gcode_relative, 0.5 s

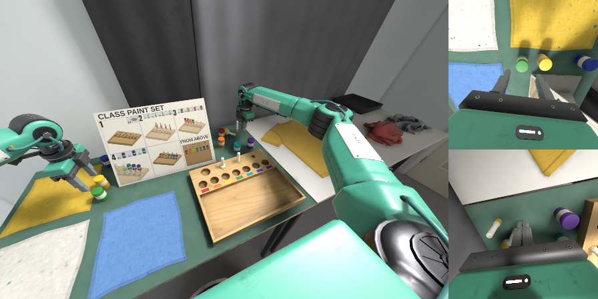R 745 -409 60, 0 0 -100, -100 0 0, 1. L 604 274 111, 1 -1 -100, 99 -17 1, 56. Base. Camera 134 -33 532, 69 -29 -66, -39 -92 0

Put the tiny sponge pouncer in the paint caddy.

T1 G91 G1 X17.3 Y0.7 Z34.6 A-0.1 B-0.2 C0.0 S25.7
